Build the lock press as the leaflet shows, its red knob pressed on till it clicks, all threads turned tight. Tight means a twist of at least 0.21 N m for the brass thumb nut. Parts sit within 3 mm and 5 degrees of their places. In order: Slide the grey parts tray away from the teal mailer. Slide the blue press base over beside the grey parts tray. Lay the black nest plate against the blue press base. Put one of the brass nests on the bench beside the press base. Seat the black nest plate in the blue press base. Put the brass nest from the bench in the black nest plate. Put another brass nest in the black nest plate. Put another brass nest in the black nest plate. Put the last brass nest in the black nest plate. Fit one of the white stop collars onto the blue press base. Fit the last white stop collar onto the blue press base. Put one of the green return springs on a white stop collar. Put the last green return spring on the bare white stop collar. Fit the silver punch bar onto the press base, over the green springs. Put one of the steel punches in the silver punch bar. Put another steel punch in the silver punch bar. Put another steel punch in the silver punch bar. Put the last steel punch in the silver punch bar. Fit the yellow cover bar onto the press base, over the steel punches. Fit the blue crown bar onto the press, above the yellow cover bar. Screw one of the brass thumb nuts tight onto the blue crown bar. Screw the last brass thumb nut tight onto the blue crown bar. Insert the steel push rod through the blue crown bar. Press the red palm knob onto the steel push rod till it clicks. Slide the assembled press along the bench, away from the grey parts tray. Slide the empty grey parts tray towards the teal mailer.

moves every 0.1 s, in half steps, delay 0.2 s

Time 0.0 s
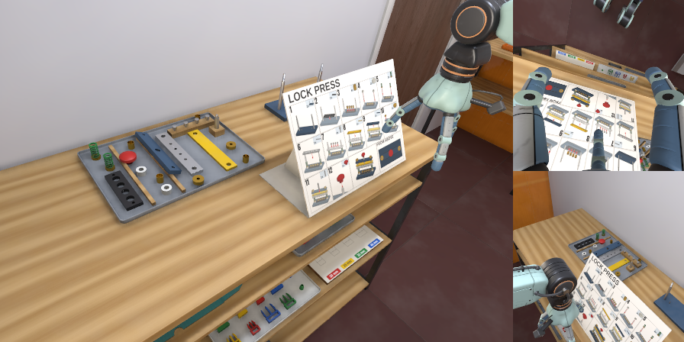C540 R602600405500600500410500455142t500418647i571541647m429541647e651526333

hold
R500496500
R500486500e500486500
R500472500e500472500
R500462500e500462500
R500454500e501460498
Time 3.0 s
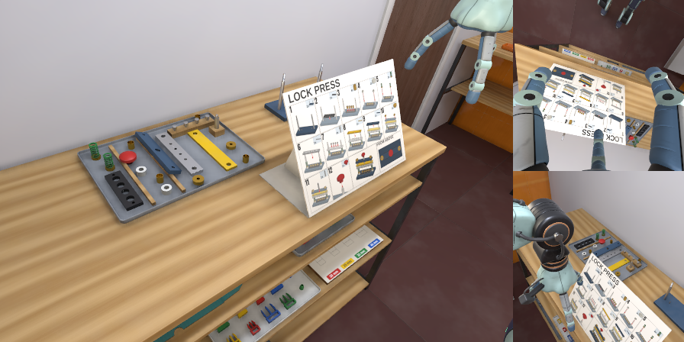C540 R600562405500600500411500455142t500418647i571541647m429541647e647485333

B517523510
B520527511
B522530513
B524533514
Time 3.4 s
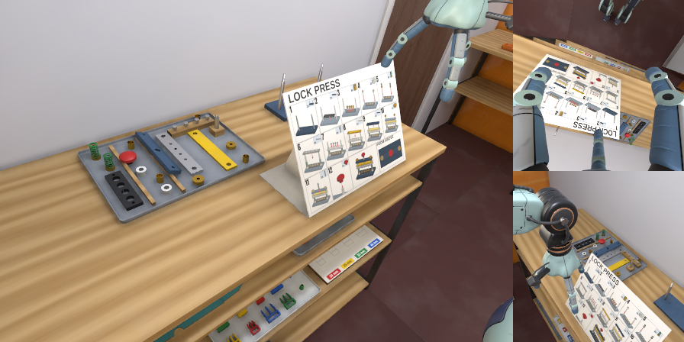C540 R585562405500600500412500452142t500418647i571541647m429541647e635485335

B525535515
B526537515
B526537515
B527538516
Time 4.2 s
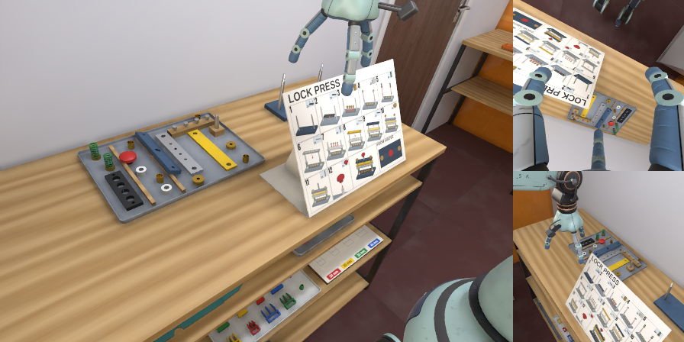C540 R539562403500600500417500444142t500418647i571541647m429541647e595485337

B522530512
B520527511
B517523510
B514519508
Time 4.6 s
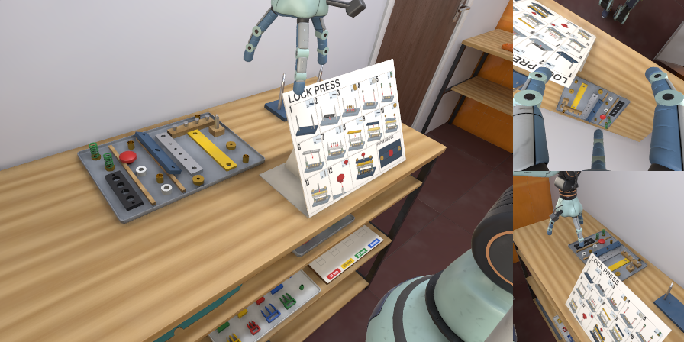C540 R521562401500600500419500442142t500418647i571541647m429541647e582485337

B511515506
B507510505
B504506503
hold
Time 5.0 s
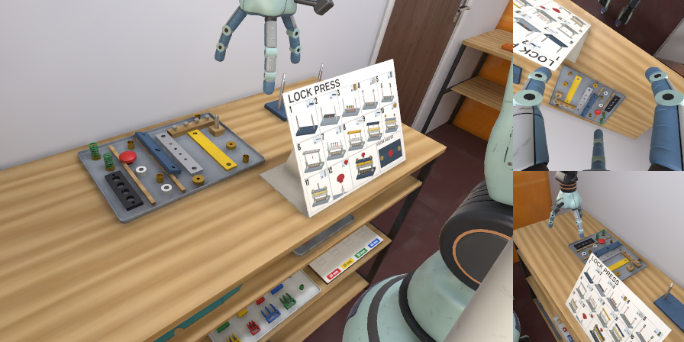C540 R508562399500600500420500440142t500418647i571541647m429541647e569485337

hold
hold
R500484500t500511500i491495500m509495500
R500470503t500512500i490494500m510494500
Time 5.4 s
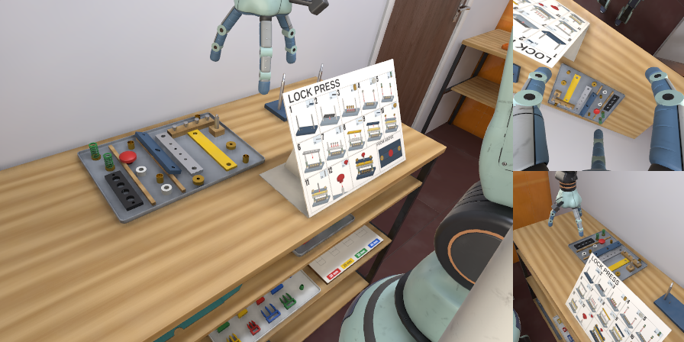C540 R508562399500600500420500439142t500418647i571541647m429541647e569485336

R501474514t500511499i491495499m509495499
R501490528t500507499i491495499m509495499
R502518545t500506500i490494500m510495500
R500540559t500505500i495497500m504497500
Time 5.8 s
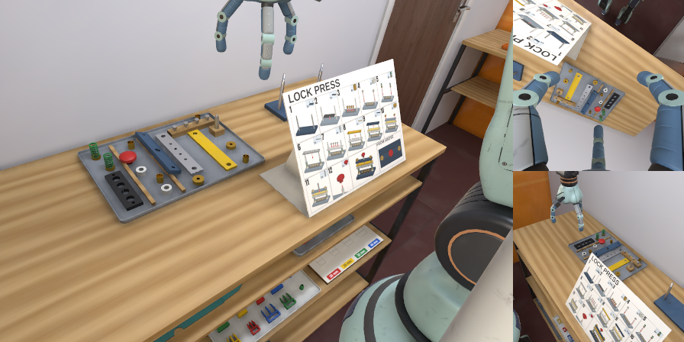C540 R508557402500600500420500440119t500432646i558534647m442534647e568486338

R501556574t500506500i495497500m505497500
R501562579t500503500i499499500m501499500
R503564581t500504501i487493500m513493500
R503564583t500501500i499499500m502499500
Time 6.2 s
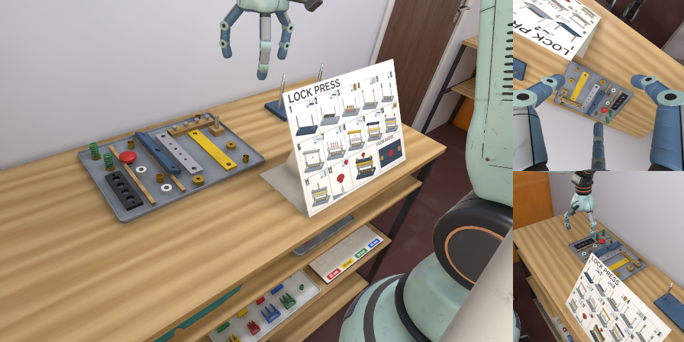C540 R509568417500600500420500439104t500439646i552530647m448530647e561490348

R503564583t500504500i495497500m505497500
R503562581t500502500i505503500m496502500
R501564582t500501500
R503564583
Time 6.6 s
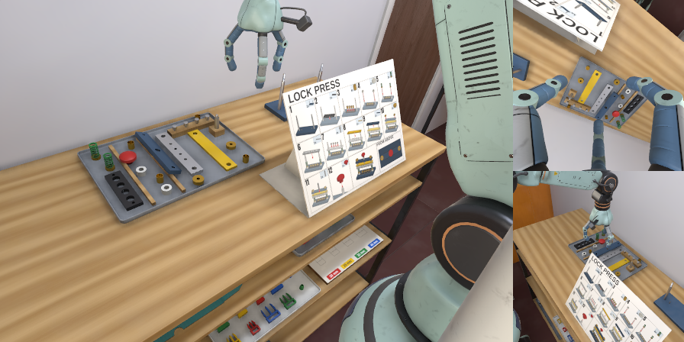C540 R510582434500600499420500439095t500442647i547527647m453527647e555499363

R503564581i501501500m498501500
R503564581
R501564582
R501566582503498500500
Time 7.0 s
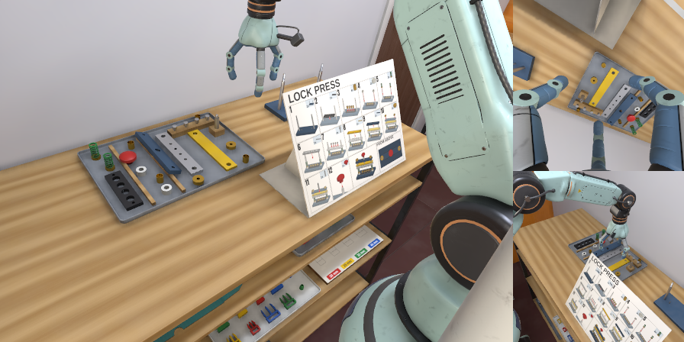C540 R510596452500600499420500439100t500442647i550529647m450529647e551512378

R501572576
R502578569
R502584558
R500590548
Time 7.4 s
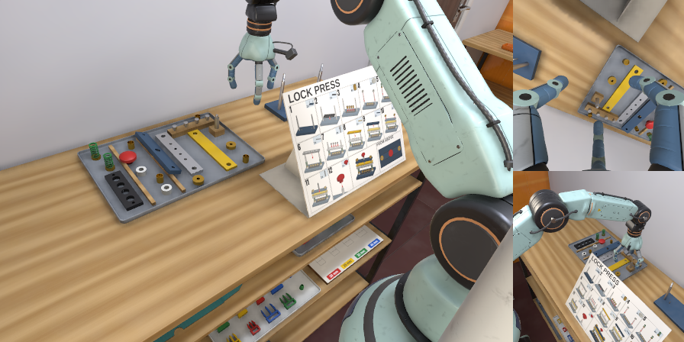C540 R511612469501600500421500439100t500442647i550529647m450529647e548530392

R500592535
R500590524
R499572513
R499548504501500501500
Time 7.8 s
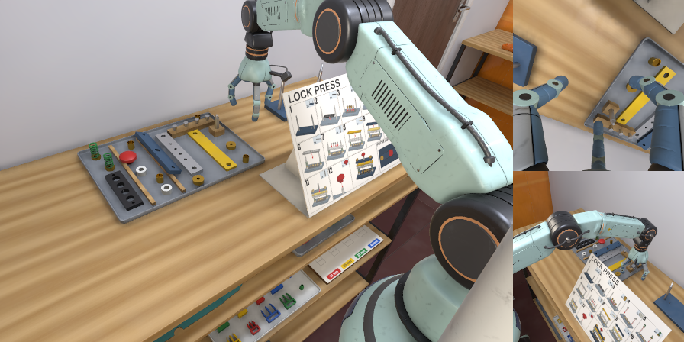C540 R511632477501600500421500439100t500442647i550529647m450529647e546548400

R500524500
hold
hold
hold
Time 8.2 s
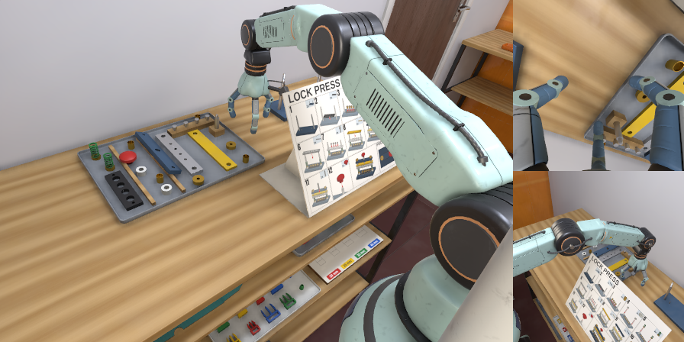C540 R511638477500600500421500439100t500442647i550529647m450529647e546551401

hold
hold
R497518500
R496538499
R497548497
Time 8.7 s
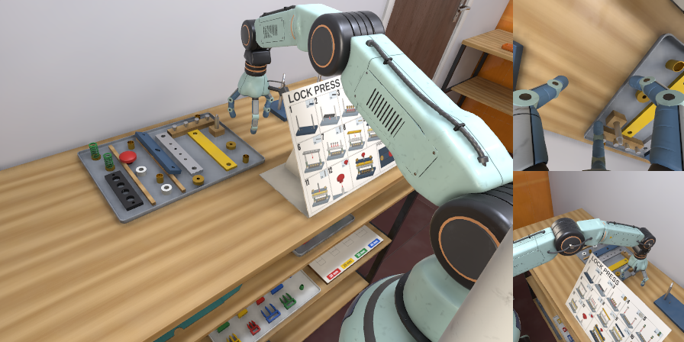C540 R511640477500600500421500439100t500442647i550529647m450529647e546552401

R499544499
R497532497
R494516495
R487506488
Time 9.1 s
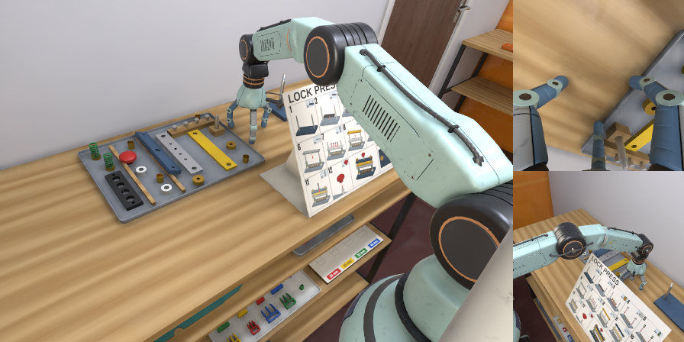C540 R510649477500600500421500439100t500442647i550529647m450529647e545557402

R478502483
R466502475m500503500
R457502467i500505500
R454502464m500505500
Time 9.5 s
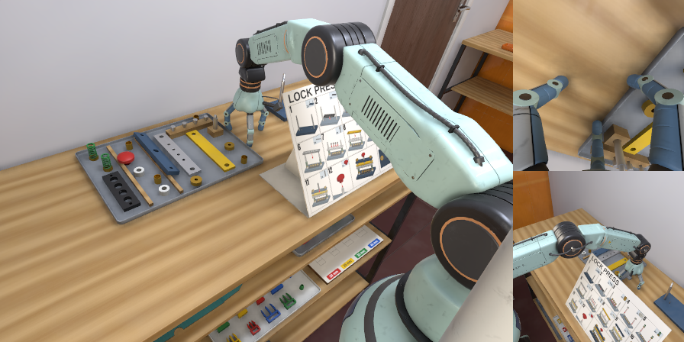C540 R507649474500600500421500439098t500442647i550525647m450526647e543555400

R456502466i500506500m500506500
R456502465
R456502465m499506500
R454502464i501505499m499506499
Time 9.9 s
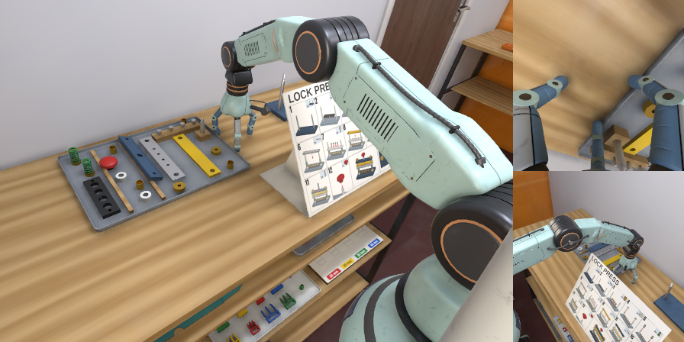C540 R498649467500600501421500439099t500442647i550528647m450527647e538552397

R457502467
R466502475m499506499
R481500485m499506500
R491500492
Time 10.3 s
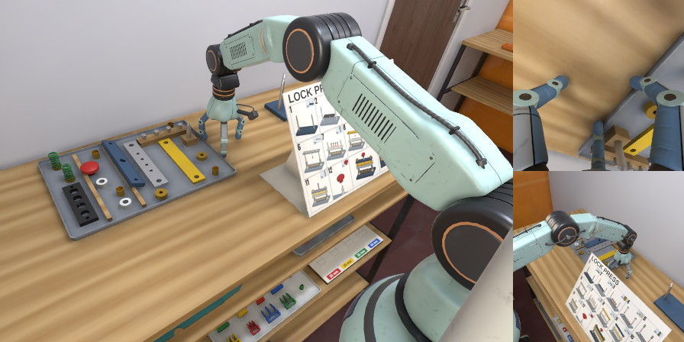C540 R489650461500600501421500439100t500442647i550531646m450529646e534551394

Ri500501500
hold
hold
R497484497t500512500i490493500m510495500
R494464495500500500500m510494500
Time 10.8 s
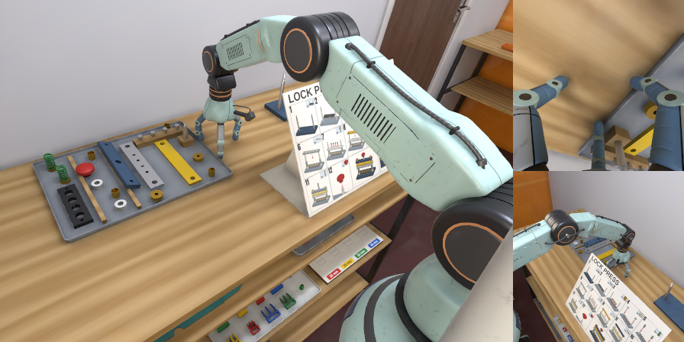C540 R489649460500600501421500439100t500442647i550530646m450529647e533551393

R491450483500502500500i490493500m510494500
R488446468500506500500t500506500m504497500
R480456444500512500500i496497500m504497500
R469470424500516500500t500505500i496497500m504497500
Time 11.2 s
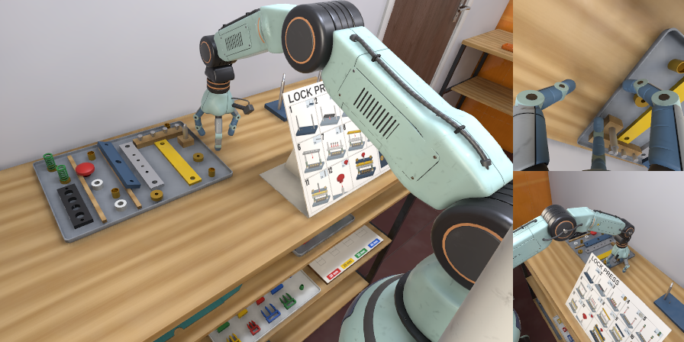C540 R487640456500600501419500441076t500455647i540523646m460523647e533542390

R466484413499518499500t500503499i496497499m504497499
R464492408499518499500t500512497i485492497m515492496
R463496407497518500500t500504499i496498499m505498499
R464498408499518501500t500498501i502501501m498502501
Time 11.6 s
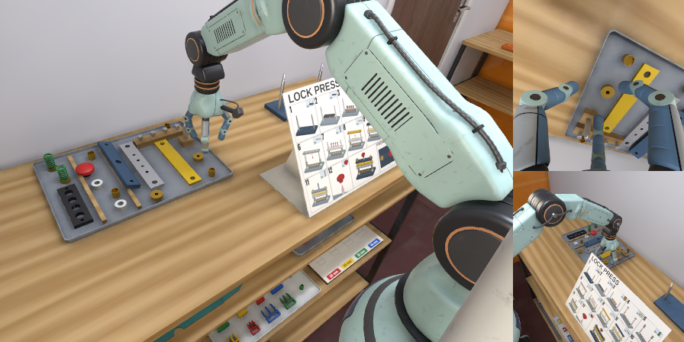C540 R479636438500600501412501452060t500462646i533519645m467519645e530530380

R463498407500518500500
R463496407499518499500
R464496408497520500500
R464496408499520501500m499500500
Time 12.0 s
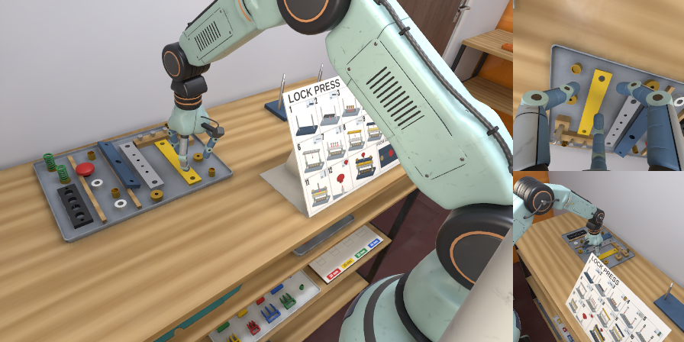C540 R471635418500600501407501464064t500460647i534520646m466520646e526523370

R464498408499518501500
R464498411497518500500
R466500418499516499500
R472502429500514500500
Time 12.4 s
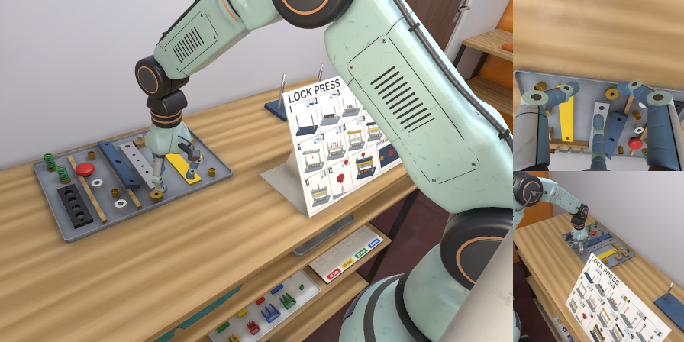C540 R463635398500600501402500479065t500460647i535520646m465520646e523519361

R481512453499510501500
R489522474
R495516490499502499500
hold
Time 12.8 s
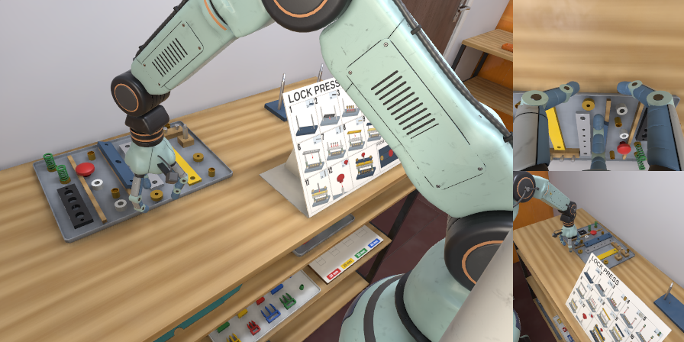C540 R459637386500600501401500486065t500460647i535520646m465520646e520519356

hold
hold
hold
R492502515504500504500t500494500i505503500m495503500
R483500531509502508500t500487500i511507500m489506500
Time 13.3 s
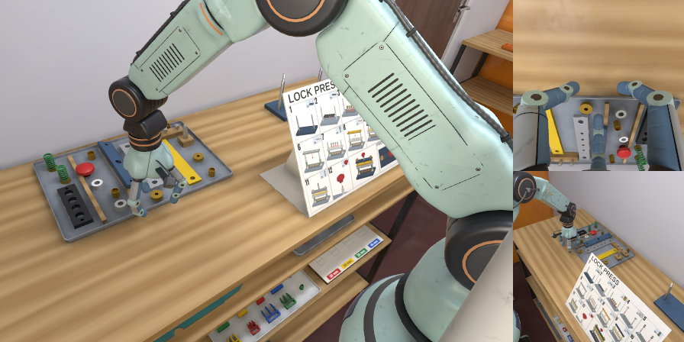C540 R458638386500600500401500487065t500460647i535520646m465520646e519520356

R478500539512502511500m490506500
R477500544515502511500i507504500
R475504542515502511500
R477508541515502511500
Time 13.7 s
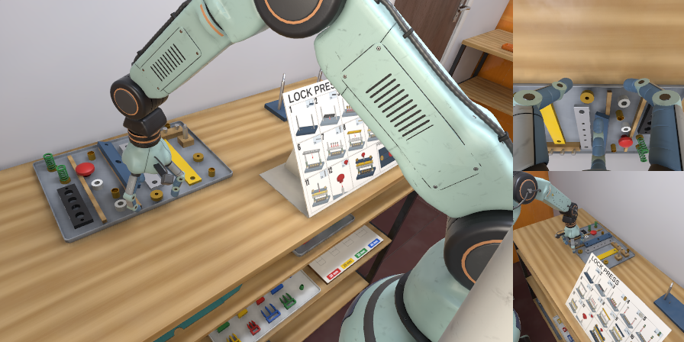C540 R454638394493599509401495488088t500448647i545526646m455526646e519521357

R483522531510500509500
R490534518506500505500
R495538509
R499536501
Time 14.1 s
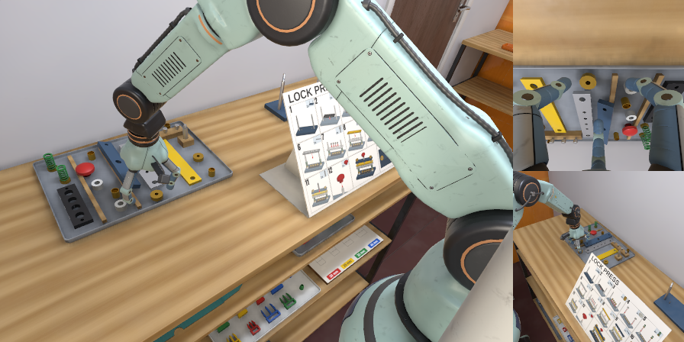C540 R450642401488598516401490488090t500447647i546526646m454526646e517525359

R503524497501500501500
R508516491
R512506484
R521504473
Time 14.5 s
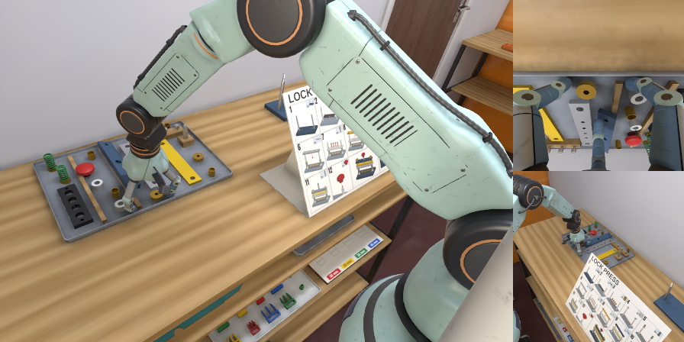C540 R450648401487598517401489488089t500447647i545527646m454526646e516527360

R530504460
R537504453i502498500
R540504450t500497500
R540504450i503498500
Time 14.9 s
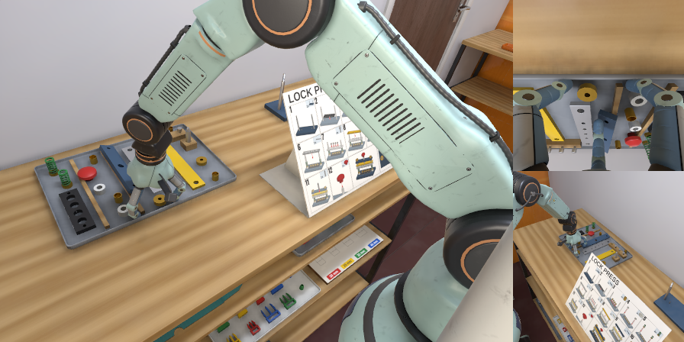C540 R455648394487598517401489487088t500449647i544528646m454526646e518522357

R540504450499500499500t500496500i503497501
R540506450
R540506450500500500500t500496500i503497501
R541506451t500496500
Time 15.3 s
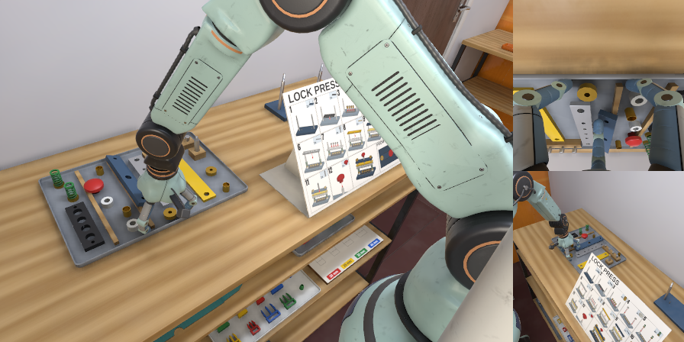C540 R463648384487598517402489487089t500448646i545527647m454526646e520516353

R541506451i504497500
R540506453499500499500t500496500
R540506450t500495500i505497500
R541506448500498497500
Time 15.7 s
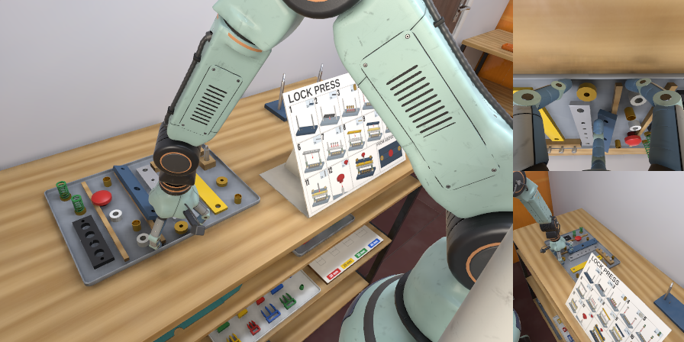C540 R470648376486598517402488486089t500448646i545527647m454526646e522513350

R540506450
R541506451
R541506451
R541506451i506499500
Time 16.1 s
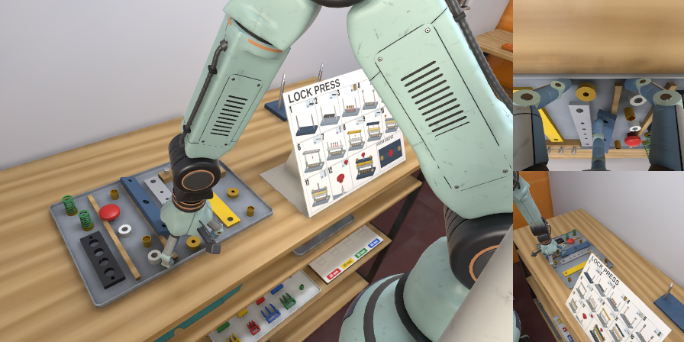C540 R477648365486598516402489485089t500447646i545526647m454526646e524509345

R540506453
R537506453
R527506467500500500500t500496501
R516506479i506499500
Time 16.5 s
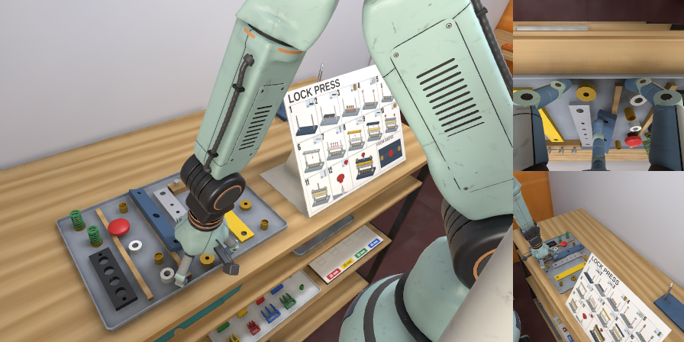C540 R486648354486598516402489485089t500447646i545526646m454526646e527505339

Ri507499500
R501506496500500500500
hold
hold
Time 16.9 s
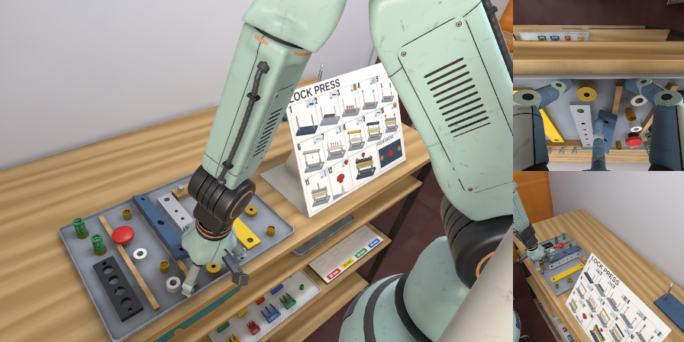C540 R489648352487598516402489484089t500448647i545527646m454526646e527504338

Rt500494500
R499504499i508497501
Rt500493500
hold
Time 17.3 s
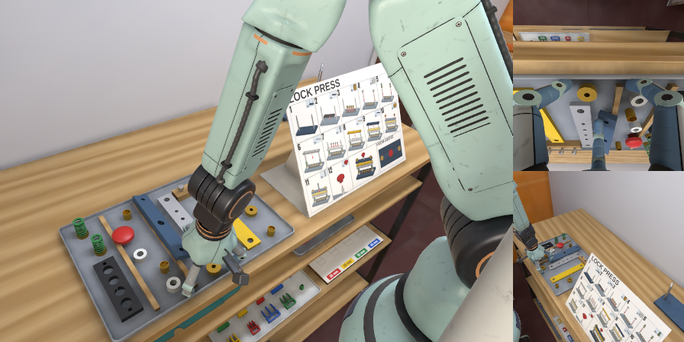C540 R489648352487598516402490484089t500448647i545527646m454526646e527504338

hold
Ri509497500
hold
Rt500493500
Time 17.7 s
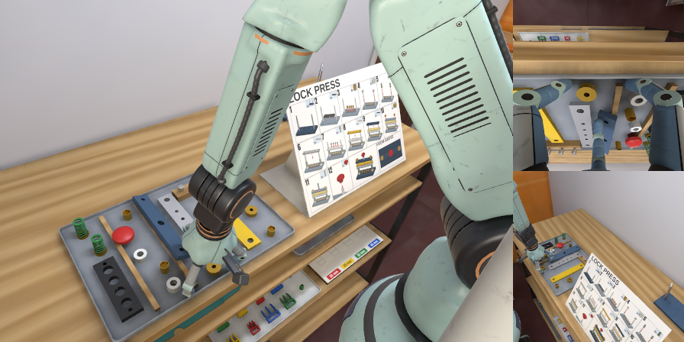C540 R489648352487598516402489484089t500448646i545527647m454526646e527504338

R499496499t500509500i493494500m509494500
R500480500t500511500i490494500m511494500
R499462510501502501500t500512500m511494500
R499452528501508501500t500512500i489495500m510494500
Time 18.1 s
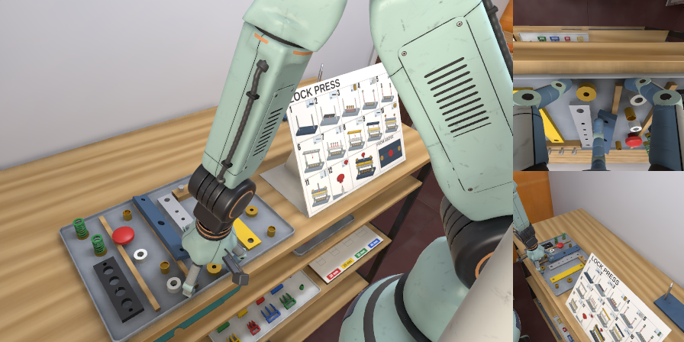C540 R489646352487598516402489485076t500454647i541522647m461523647e529503338

R498456552501514501500t500512500i489494500m510494500
R498466579500518503500t500504499i494497499m506497499
R499472596502522504500t500516495i479488492m521488492
R500472602502524504500t500503499i496498499m504498499
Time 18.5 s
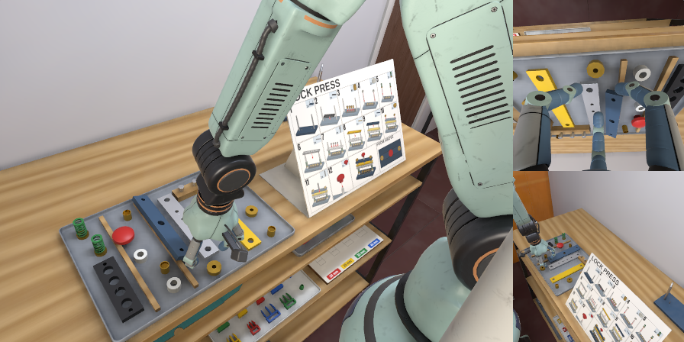C540 R488637363487598517401488494050t500467646i529517647m472516646e537498341

R501472600502526504500t500513497i486492495m514492495
R502476599502526504500t500496503i507504504m492504504
R505478599502526504500
R508480602503526506500
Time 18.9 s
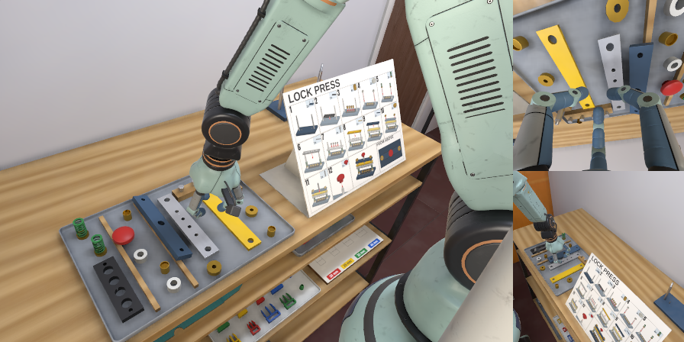C540 R489631385487597520402484512026t500477644i518510643m483510643e541498348

R511482601503526506500
R515484603503526506500t500499500
R518486600503526506500
R521486599503526506500
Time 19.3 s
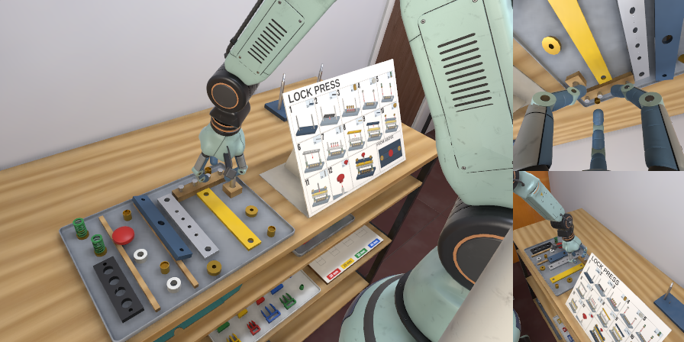C540 R491627407487596523407480531043t500471647i526515647m474514647e544500356

R525488601503528506500
R529492599502528507500
R531496598502526507500
R535498599503526508500
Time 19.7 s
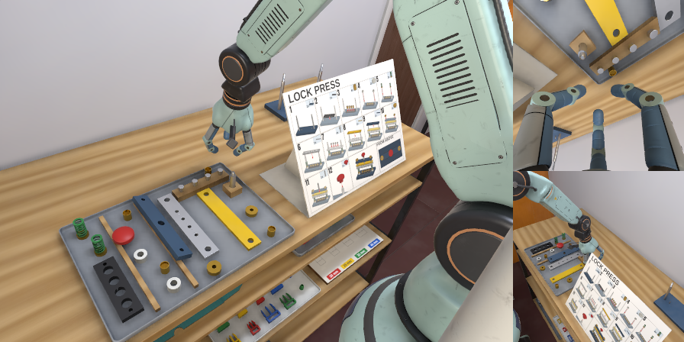C540 R497624429488596527416476549044t500470647i526515647m474515647e546504364

R538498596503526508500
R542500594502528507500
R546504592502528507500
R547506591505526507500
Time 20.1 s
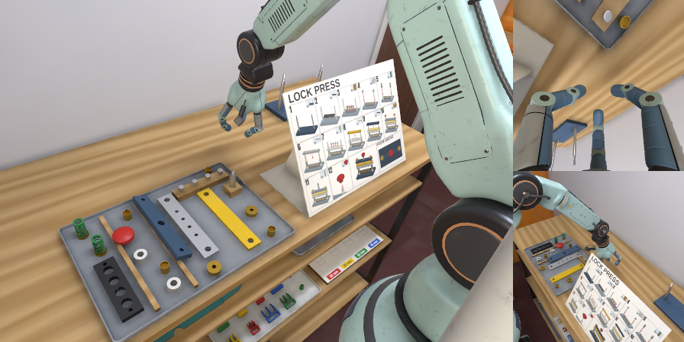C540 R505624450488595530429471565044t500470647i526515647m474515647e549509374

R550506588505524507500
R553508588503526508500
R557512586502526510500
R558514585503526508500
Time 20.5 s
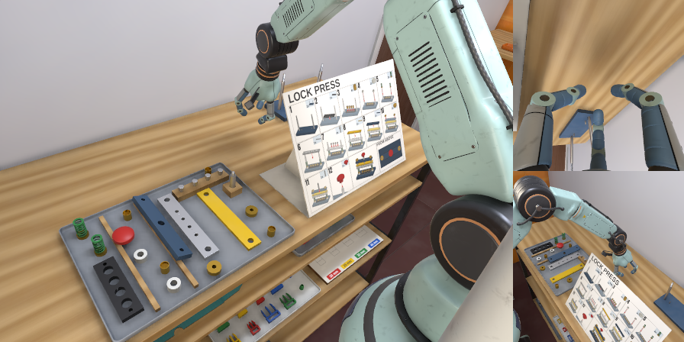C540 R516625470489594533445466576044t500470647i526515647m474515647e552516383

R559514580503524508500
R562516580503524508500
R561518579503524508500
R558518573503522508500
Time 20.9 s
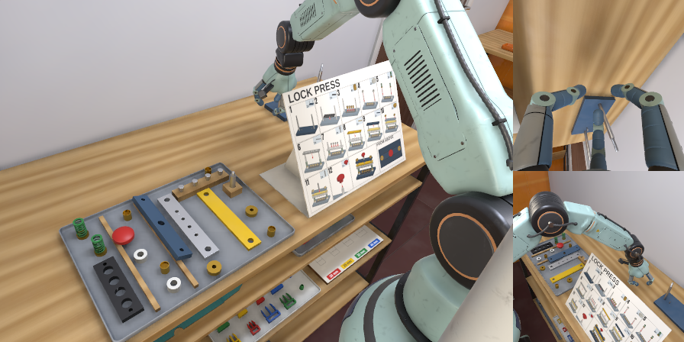C540 R529629488490593536463462585044t500470647i526515647m474515647e558525393

R544520559503516508500
R529528537503510506500
R514526518501506501500
R503514506
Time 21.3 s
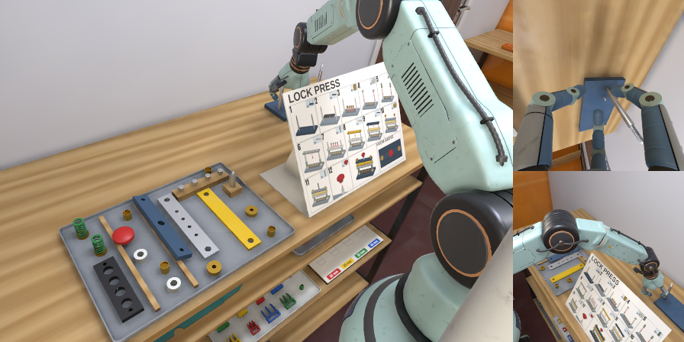C540 R539633501489592539476460588044t500470647i526515647m474515647e563535401

R500502500
hold
hold
hold
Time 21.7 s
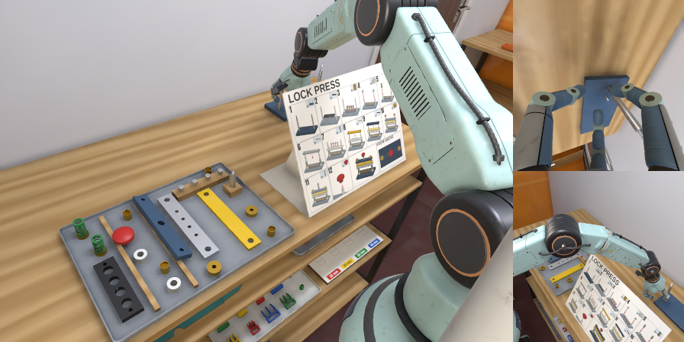C540 R540635501490591539477459588044t500470647i526515647m474515647e563537401

R495504517501500501500
R492506536
R488510549503500500500
R488508549
R489506539
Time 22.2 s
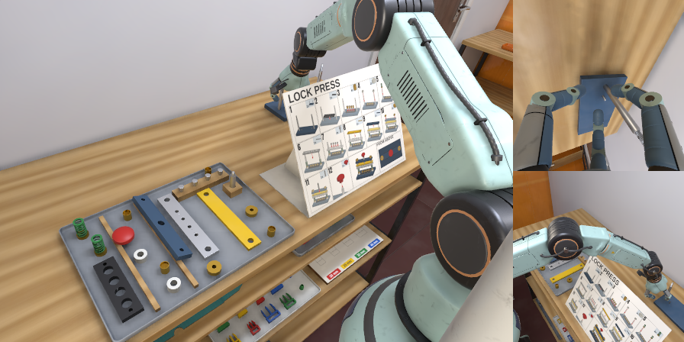C540 R539636506489591540477459588044t500470647i526515647m474515647e562544404

R493502526
R495500514
hold
hold
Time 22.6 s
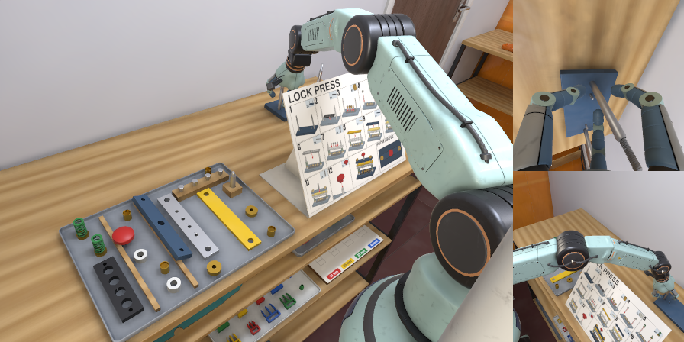C540 R537637514490591540477458588044t500470647i526515647m474515647e562554407

Rt500505500i495497500m505498500
hold
Rt500505500i495497500m505498500
Rt500505500i495497500m505497500
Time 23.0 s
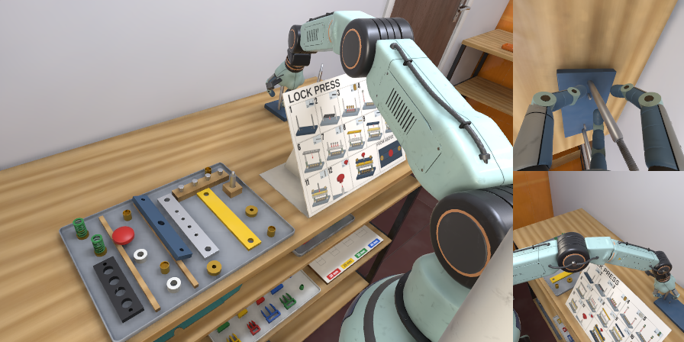C540 R537637514489591541477458588039t500473647i524514647m476514647e562554407

Rt500505500i495497500m504497500
Rt500505500i495497500m504497500
Rt500505500i495497500m505497500
Rt500505500i495497500m505497500
